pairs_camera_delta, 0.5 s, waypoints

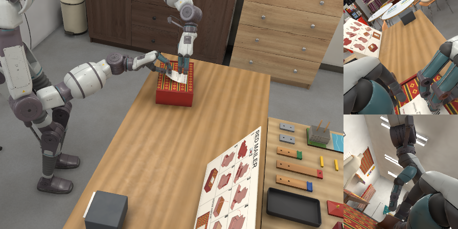R -20 -217 1635, 79 48 37, 61 -57 -55, 0, tips 22 48 152, 30 65 154, 6 64 154. L 50 -224 1613, -7 74 67, 3 -67 74, 28, tips 21 -34 153, 30 -82 154, 5 -82 155. Base. Camera 1050, 8 -74 -66

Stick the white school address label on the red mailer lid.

R: position x=+1 y=+0 z=-1 grip=+1 thumb thumb_x=+1 thumb_y=+8 thumb_z=-2 index index_x=+0 index_y=-6 index_z=-2 middle middle_x=+0 middle_y=-4 middle_z=-2 | L: position x=-1 y=+10 z=+9 grip=+1 thumb thumb_x=+0 thumb_y=+1 thumb_z=+0 index index_x=+0 index_y=+0 index_z=+0 middle middle_x=+0 middle_y=+0 middle_z=+0 | base forward=+0 left=+0 turn_left=+0.0
